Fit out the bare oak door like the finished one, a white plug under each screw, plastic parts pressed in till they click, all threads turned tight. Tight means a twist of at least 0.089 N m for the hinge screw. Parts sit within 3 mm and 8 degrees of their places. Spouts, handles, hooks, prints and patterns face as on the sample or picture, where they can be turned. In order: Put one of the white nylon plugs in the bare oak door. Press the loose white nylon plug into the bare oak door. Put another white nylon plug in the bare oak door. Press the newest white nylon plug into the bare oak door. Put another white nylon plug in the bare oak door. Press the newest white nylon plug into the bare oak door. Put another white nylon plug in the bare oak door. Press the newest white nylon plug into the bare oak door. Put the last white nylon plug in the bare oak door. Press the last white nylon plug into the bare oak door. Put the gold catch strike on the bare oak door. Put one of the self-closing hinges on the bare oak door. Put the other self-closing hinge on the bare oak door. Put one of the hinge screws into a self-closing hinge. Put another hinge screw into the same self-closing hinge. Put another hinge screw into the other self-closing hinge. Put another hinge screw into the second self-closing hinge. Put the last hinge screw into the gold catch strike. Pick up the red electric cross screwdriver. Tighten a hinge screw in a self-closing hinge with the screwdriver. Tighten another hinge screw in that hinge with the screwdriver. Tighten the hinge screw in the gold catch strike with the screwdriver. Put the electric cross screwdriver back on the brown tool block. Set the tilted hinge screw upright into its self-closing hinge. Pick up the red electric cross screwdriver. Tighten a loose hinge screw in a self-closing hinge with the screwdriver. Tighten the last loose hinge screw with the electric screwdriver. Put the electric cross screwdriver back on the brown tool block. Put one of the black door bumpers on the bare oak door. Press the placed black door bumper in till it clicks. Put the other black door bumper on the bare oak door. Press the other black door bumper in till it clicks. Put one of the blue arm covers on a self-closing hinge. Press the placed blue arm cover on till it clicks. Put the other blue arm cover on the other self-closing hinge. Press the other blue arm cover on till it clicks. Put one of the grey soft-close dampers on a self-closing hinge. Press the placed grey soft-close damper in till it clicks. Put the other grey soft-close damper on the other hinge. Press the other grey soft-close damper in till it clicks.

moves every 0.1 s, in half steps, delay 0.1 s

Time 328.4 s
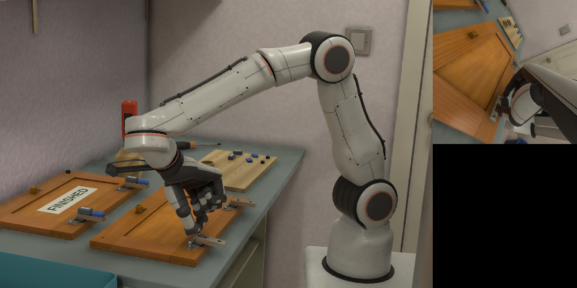C516 R493642569533594488534500594000t524554655i526577657m510562597r486558586l470557578e556543576

R502504502
hold
R500500500
hold
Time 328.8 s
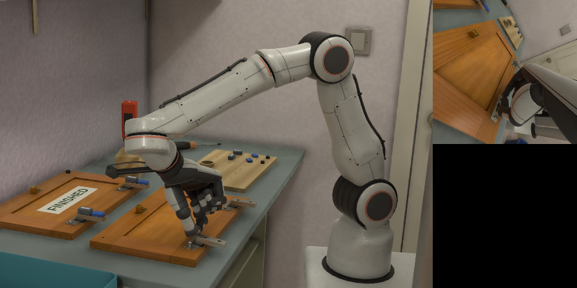C516 R493643569533594488534500594000t524554655i526577657m510562597r486558586l470557578e556543576

R502500502
hold
hold
hold
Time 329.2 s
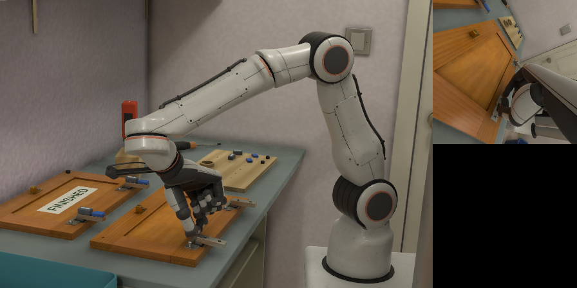C516 R493643569533594488534500594000t523554655i526577657m510562597r486558586l470557578e556543576

R502502502
hold
R502504502
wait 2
R500496500
R500492500
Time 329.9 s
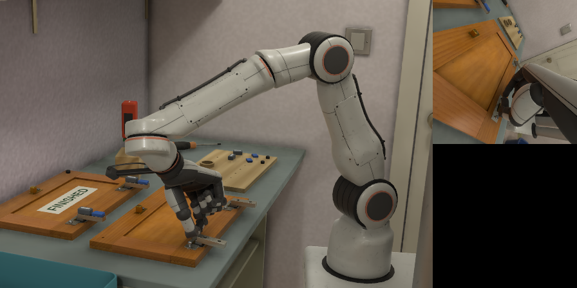C516 R493644569532594488534500594000t523554654i526577656m510562597r486558586l470557578e556543575

R502492502
Rt501502499
hold
Rt501501500
